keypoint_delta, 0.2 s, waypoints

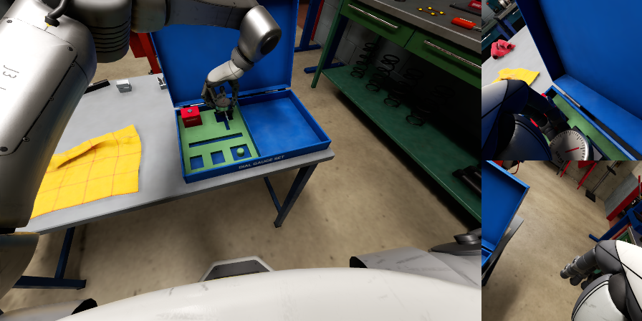R 423 52 401, 0 100 0, -14 0 99, 104, tips 9 -10 133, 25 112 135, 7 113 135, -11 113 131. L -62 376 511, -1 100 1, 100 1 3, 48, tips 13 -17 134, 26 -82 136, 7 -81 135, -11 -46 60. Base. Head -8 54. Camera 1270, 0 81 59, 100 0 0

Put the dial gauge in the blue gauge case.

R500500500t500500500i500500500 L498505499487500501516500502t502470494i498517497m500515496r500500500 B500500500 E499499
